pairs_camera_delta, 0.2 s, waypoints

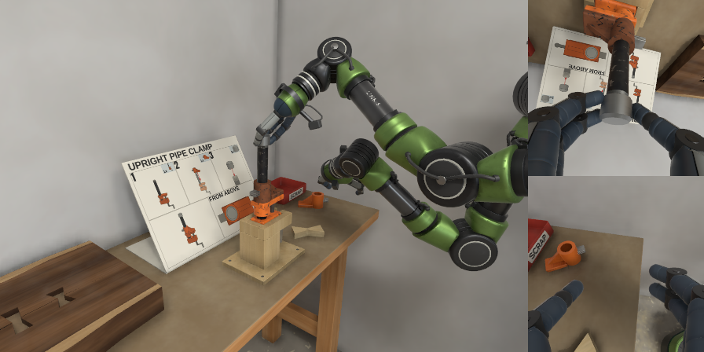R 245 34 1064, 35 37 86, 91 7 -40, 74, tips 0 -46 145, 12 45 147, -12 45 147. L -1 -90 821, -54 63 56, -50 29 -81, 27, tips 0 23 144, 12 -22 146, -12 -20 146. Base. Camera 528, 1 -94 -33

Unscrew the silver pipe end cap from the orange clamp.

R: position x=+0 y=+0 z=+0 grip=+1 thumb thumb_x=+0 thumb_y=+0 thumb_z=+0 index index_x=+0 index_y=-1 index_z=+0 middle middle_x=+0 middle_y=-1 middle_z=+0 | L: position x=+1 y=-1 z=+0 rotation rx=-0.4 ry=-16.5 rz=-5.7 grip=-15 thumb thumb_x=+0 thumb_y=-15 thumb_z=-5 index index_x=+0 index_y=+13 index_z=-4 middle middle_x=+0 middle_y=+11 middle_z=-4 | base forward=+0 left=+0 turn_left=+0.0
